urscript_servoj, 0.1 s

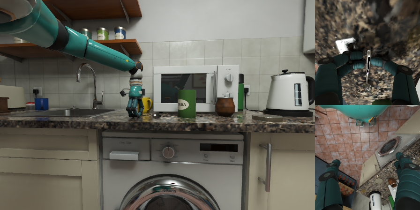R joints 169 41 -78 72 143 -115 -7, 303 15 390, 0 0 -100, 0 100 0, 126, tips 0 -75 146, 12 74 147, -12 74 147. L joints 133 109 -118 90 -73 79 35, 443 547 -2, 2 -3 -100, 84 54 0, 13, tips 0 15 129, 12 -17 130, -12 -13 130. Torso joints 397. Camera 156 68 82, 65 76 -5, 76 -65 0
servoj([2.9578, 0.7108, -1.3614, 1.2575, 2.4955, -2.0093, -0.1258]) # right
rq_move(0) # right
set_thumb([0.000, -0.075, 0.146]) # right
set_index([0.012, 0.074, 0.147]) # right
set_middle([-0.012, 0.074, 0.147]) # right
servoj([2.3186, 1.8961, -2.0585, 1.5641, -1.2715, 1.3732, 0.6157]) # left
rq_move(229) # left
set_thumb([0.000, 0.015, 0.129]) # left
set_index([0.012, -0.017, 0.130]) # left
set_middle([-0.012, -0.013, 0.130]) # left
set_torso([0.397])

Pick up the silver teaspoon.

servoj([2.9585, 0.7075, -1.3619, 1.2522, 2.4943, -2.0112, -0.1276]) # right
servoj([2.3124, 1.8936, -2.0648, 1.5623, -1.2689, 1.3600, 0.6131]) # left
rq_move(237) # left
set_thumb([0.000, 0.012, 0.129]) # left
set_index([0.012, -0.018, 0.131]) # left
set_middle([-0.012, -0.010, 0.130]) # left
